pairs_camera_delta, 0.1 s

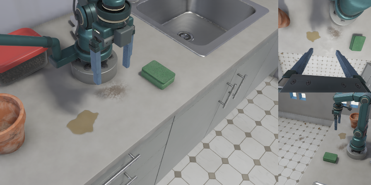R -64 -53 633, -9 68 73, 70 -48 53, 80. Camera 600, 8 -67 -74

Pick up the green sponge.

position x=+43 y=-29 z=+42 rotation rx=+0.5 ry=+0.2 rz=-0.6
